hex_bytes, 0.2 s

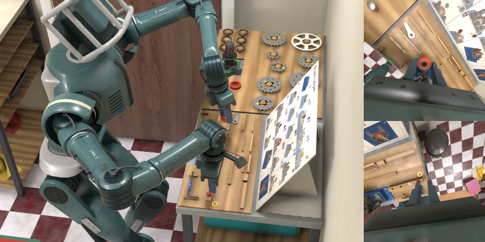R 25 1317 1177, 0 100 0, -25 0 -97, 17. L 78 1323 1486, 18 98 1, 45 -7 -89, 33. Base. Camera 1428, -3 67 74, 100 5 0

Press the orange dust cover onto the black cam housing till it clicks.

800800800800800800D7F5BE8B27A18A8792693C60800800800
